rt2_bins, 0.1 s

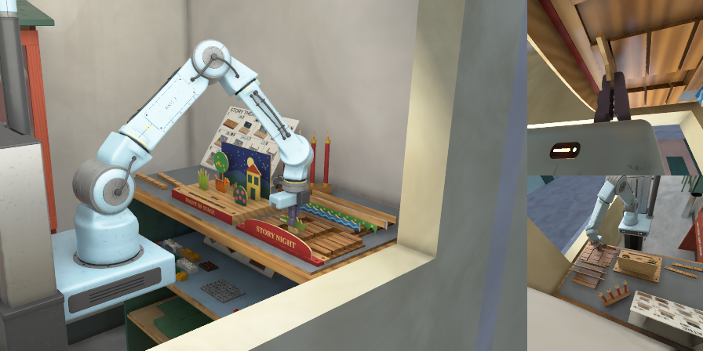R 525 -173 69, 0 0 -100, 100 -1 0, 3. Camera -467 -1150 603, 64 71 -28, 75 -67 1

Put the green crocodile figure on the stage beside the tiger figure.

0 128 132 137 128 126 128 255
